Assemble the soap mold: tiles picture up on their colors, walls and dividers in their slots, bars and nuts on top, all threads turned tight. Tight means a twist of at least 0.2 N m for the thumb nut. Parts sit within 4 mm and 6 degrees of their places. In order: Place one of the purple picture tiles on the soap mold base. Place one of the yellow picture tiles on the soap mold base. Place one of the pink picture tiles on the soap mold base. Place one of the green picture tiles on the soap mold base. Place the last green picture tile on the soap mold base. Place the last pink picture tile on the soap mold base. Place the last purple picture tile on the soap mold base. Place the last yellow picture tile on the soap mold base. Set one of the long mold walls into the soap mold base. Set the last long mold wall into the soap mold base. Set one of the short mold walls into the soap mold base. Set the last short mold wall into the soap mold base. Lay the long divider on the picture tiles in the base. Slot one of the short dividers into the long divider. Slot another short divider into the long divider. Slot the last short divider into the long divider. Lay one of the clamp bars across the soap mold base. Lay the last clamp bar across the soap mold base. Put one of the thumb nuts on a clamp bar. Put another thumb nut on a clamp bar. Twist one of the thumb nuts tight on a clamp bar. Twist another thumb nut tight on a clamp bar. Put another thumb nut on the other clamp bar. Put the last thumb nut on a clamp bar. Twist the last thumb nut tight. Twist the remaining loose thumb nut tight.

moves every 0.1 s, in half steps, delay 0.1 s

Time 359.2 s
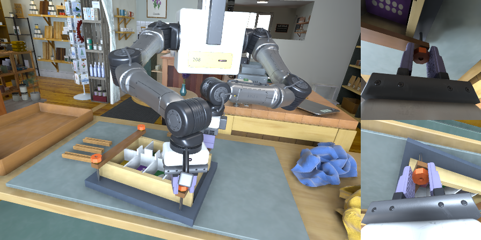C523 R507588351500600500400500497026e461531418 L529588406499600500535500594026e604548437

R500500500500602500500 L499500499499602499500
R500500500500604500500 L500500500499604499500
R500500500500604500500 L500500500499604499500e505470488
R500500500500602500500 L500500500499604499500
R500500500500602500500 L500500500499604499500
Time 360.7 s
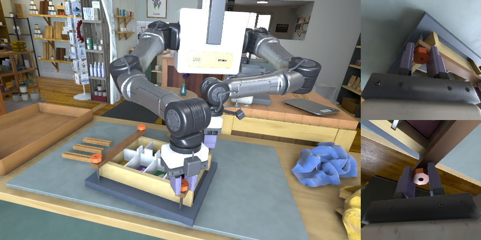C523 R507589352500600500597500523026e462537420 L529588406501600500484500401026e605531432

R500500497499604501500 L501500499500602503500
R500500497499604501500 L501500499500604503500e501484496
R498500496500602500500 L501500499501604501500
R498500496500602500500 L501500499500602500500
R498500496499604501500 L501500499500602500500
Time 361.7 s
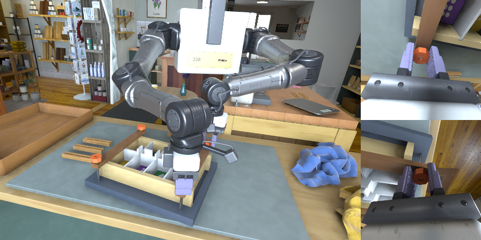C523 R507589352500600500484500401026e465543421 L529588406500600500414500552026e605524430

R499500499500596500500 L500500497500598500500
R499500499500560500500 L500500497500560500500
L500500497500520500500
hold
hold
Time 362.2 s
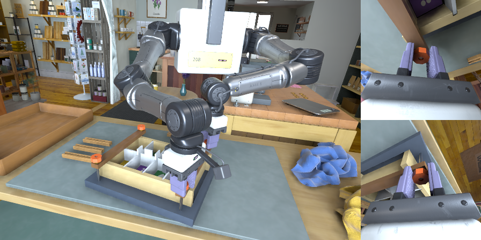C523 R507589351500600500441500419026e465544422 L529589406500600500447500585026e605524430

R497500500500500500510 L499500499500498500510
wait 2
L500500497500500500500
hold
L500500500
R501500499500476500500 L499500501500476500500e499494499
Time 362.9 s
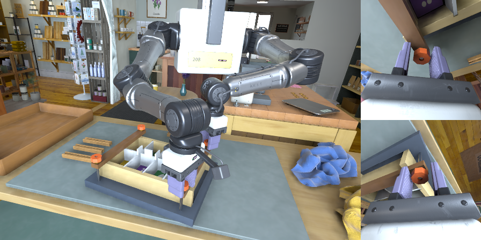C523 R506589351500600500441500419036e465544422 L529589405500600500447500585036e605524430

R501500499500434500500 L499500501500434500500
R500498500500406500500 L500500500500406500500
R499500501500398500500 L500500500500398500500
R500500500500396500500 L500500500500398500500
R500500500500398500500 L500500500500398500500e501504501
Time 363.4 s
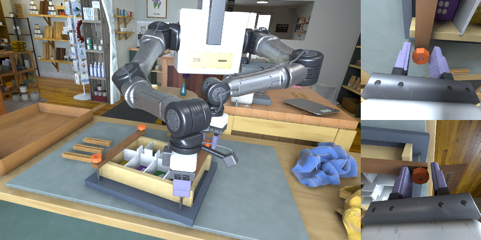C523 R507589351500600500509500400036e464542421 L529589405500600500404500529036e605526431

R500500500500398500500 L501500499500396500500
R500500500500396500500 L500500500501396501500
R500500500500396500500 L500500500501396501500
R500500500500398500500 L500500500500398500500
R500500500500398500500 L500500500500398500500e499508501
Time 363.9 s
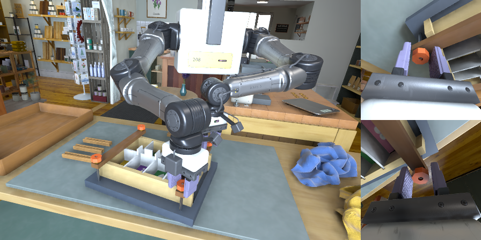C523 R507589351500600500588500452036e462539420 L529588405500600500423500436036e605529431

R500500500500398500500 L500502500500398500500
R500500500500396500500 L500500500500396500500
R499500499500396500500 L501500501500396500500
R500498500500398500500 L500500500500398500500e500510503
R500500500500398500500 L500500500501398501500
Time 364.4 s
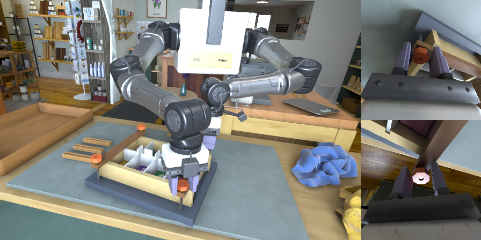C523 R506589351500600500589500546036e462536419 L529589405500600499510499400036e606532432

R500500500500398500500 L500500500501398501500
R500500500500396500500 L500502500500396500500
R501498501500396500500 L500500500500396500500e497514503
R500500500500396500500 L499500501501396501500
R500500500500396500500 L500500500500396500500
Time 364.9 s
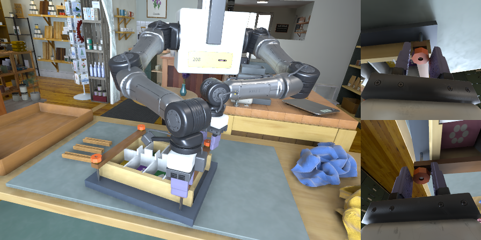C523 R507589351500600500511500599036e461534419 L529588405500600500588500453036e606537434

R500500500500398500500 L500500500500398500500
R500500500500398500500 L500500500500398500500e496516504
R500500500500396500500 L500500500501396501500
R500500500500420500500 L500500500500420500500
R500500500500462500500 L500500500500462500500
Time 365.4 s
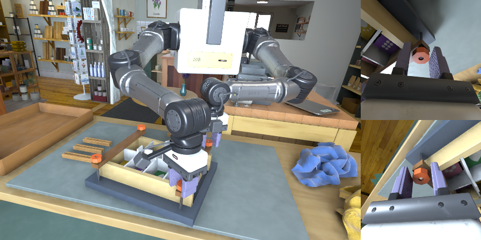C523 R507589351500600500425500566036e461532418 L529588405500600500589500545036e605543435

hold
hold
R500500500500502500481 L500500500500502500481
hold
hold
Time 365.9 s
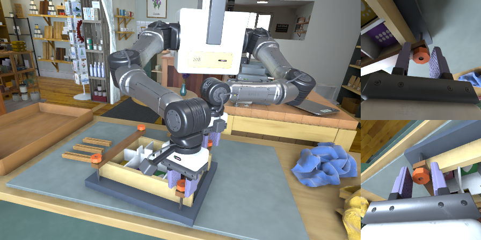C523 R507589351500600500419500559036e461532418 L529589405500600500585500553033e605543435

hold
hold
hold
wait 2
R500500500500542500500 L500500500500544500500
R500500500500584500500 L500500500500586500500
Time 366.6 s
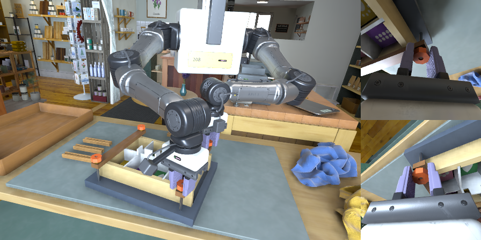C523 R507589351500600500422500562026e461532418 L529589405500600500587500549026e605542435

R500500500500596500500e504512501 L500500500500602500500e502474491
R499500499500598500500 L500500500500602500500
R499500499500600500500 L500500500500602500500
R499500499500600500500 L500500500500604500500
R500500497500598500500 L500500500500604500500e501478493
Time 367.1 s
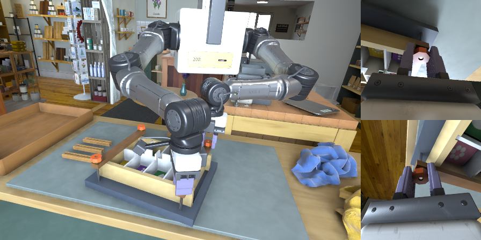C523 R507589352500600500503500600026e461534419 L529589405500600500590500457026e605537433

R500500497500600500500 L500500500500604500500
R500500497500600500500 L500500500499602501500
R500500497500598500500 L501500499499602501500
R500500497500598500500 L501500499499604501500e500480494
R500500497500598500500 L501500499499604501500
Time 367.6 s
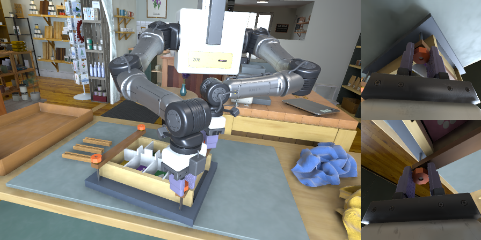C523 R507589352499600500582500557026e462536419 L529589406500600500514500401026e605531432

R500500497500600500500 L501500499499604501500
R500500497500596500500 L501500499499598501500
R500500497500580500500 L501500499499582501500
R500500497500564500500 L501500499499562501500
R500500497500556500500 L501500499499554501500
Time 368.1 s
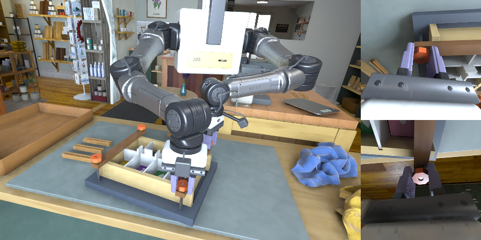C523 R507589352500600500597500476026e462538420 L529589406500600500433500426026e605529431

R500500497500554500500 L501500499499552501500e500488497
R500500497500556500500e504510504 L500500497499552501500
R499500499499556501500 L500500497499554501500
R500500497499556501500 L500500497499554501500
R500500497500554500500 L500500497499552501500
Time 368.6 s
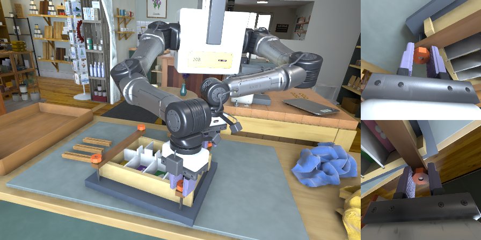C523 R507589352500600500573500431026e463540420 L529589406500600500406500466026e605526431

R500500497500542500500 L500500497500542500500
R501500499500492500500 L500500500500492500500
hold
hold
hold
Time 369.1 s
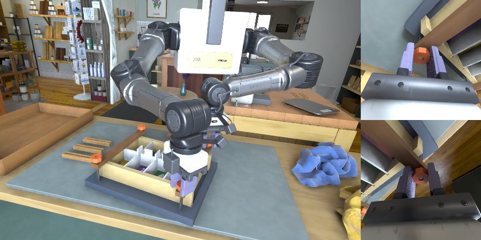C523 R507589352500600500563500423026e463540420 L529589406500600500403500477027e605527431

hold
L499500499500516500500
L499500499500538500500
L500500500500554500500
R500500500500500500500 L500500500500488500500
hold
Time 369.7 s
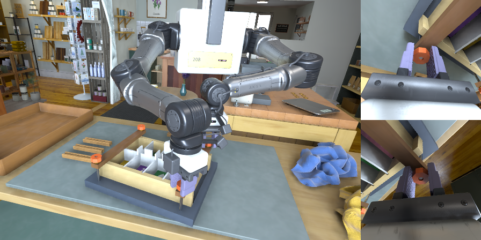C523 R507589352500600500564500423026e463540420 L529589406500600500400500496027e605527431

hold
hold
hold
R500500500500500500510 L500500500500496500510
hold
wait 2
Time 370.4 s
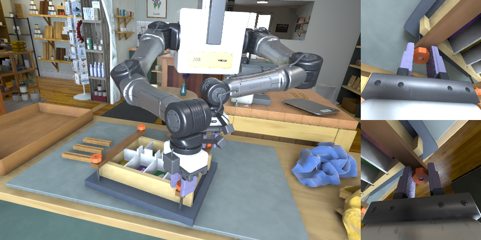C523 R507589352500600500564500423033e463540420 L529589406500600500401500484029e605527431

L500500500500496500500
hold
hold
hold
R500482500 L500482500
R499462499 L501462499
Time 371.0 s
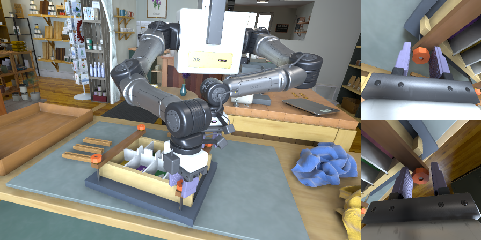C523 R507589352500600501564501423036e463540420 L529588406500600500402500482037e605526431

R492446503 L508448500
R485440513 L519440504e524460498
R471436525 L536436511
R460436534 L550436514
R455438537 L557438515
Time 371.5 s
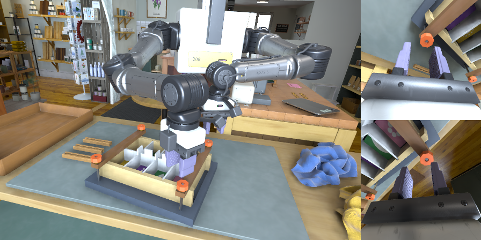C523 R502573355500600500564500423036e452534421 L535573407500600500402500482037e614517431

R458440537 L554440515
R467454527 L540454510
R479472516 L524474506
R492488509e486490503 L510488504
L504496501
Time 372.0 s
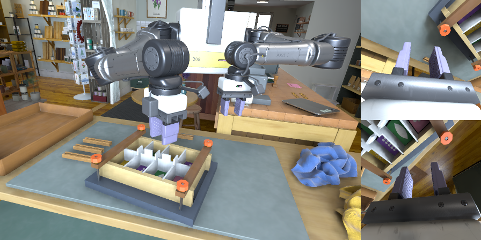C523 R493560363500600500564500423036e442531424 L546561410500600500402500482037e624511433

hold
hold
hold
hold
hold
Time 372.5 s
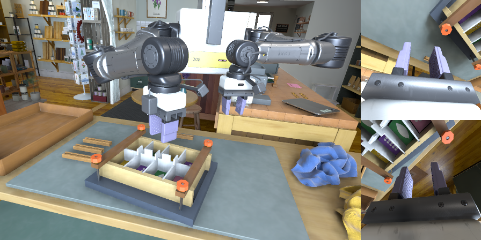C523 R494560363500600500564500423036e442530424 L546560410500600500402500482037e624511433

hold
hold
hold
hold
hold
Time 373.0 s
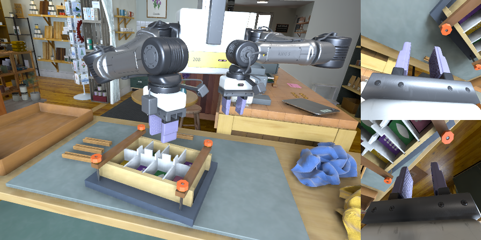C523 R494560363500600500564501423036e442530424 L546560410500600500402500482037e624511433

done
